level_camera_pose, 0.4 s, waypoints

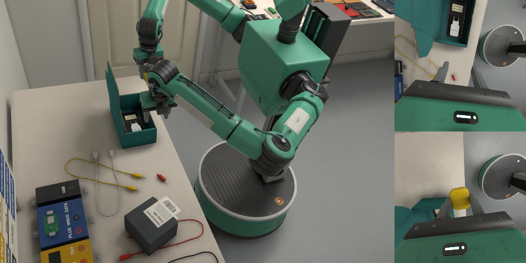R -102 854 1172, 1 100 1, 89 -1 46, 45. L -44 783 845, -8 97 23, 93 -1 36, 56. Base. Camera 979, 8 70 71, 99 -12 0
R475714543501600501589499546045 L489696461492597523593499536056 B500500500

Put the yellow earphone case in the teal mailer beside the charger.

R464717511501600500593499538034 L465691450492597522593500537056
